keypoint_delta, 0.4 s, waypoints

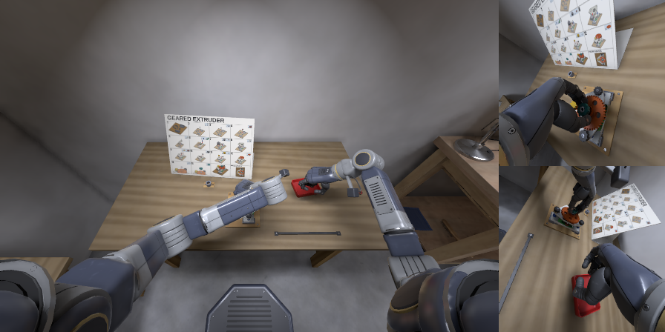R 247 608 375, -1 100 0, -94 -1 34, 11, tips 17 29 107, 18 65 108, 6 44 74, -10 40 66, -21 39 59. L -5 632 357, 0 100 1, 71 0 -70, 24, tips 14 -25 124, 24 -63 125, 7 -66 126, -10 -43 56, -22 -42 51. Base. Head 0 50. Camera 733, 0 77 64, 100 0 0

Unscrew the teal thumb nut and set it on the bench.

R500500500504500498495500501t500500500i499500500m500500499r500500500l500500500 L500498500484499478516499521t500504500i500493500m500494500r500500501l501501501 B500500500
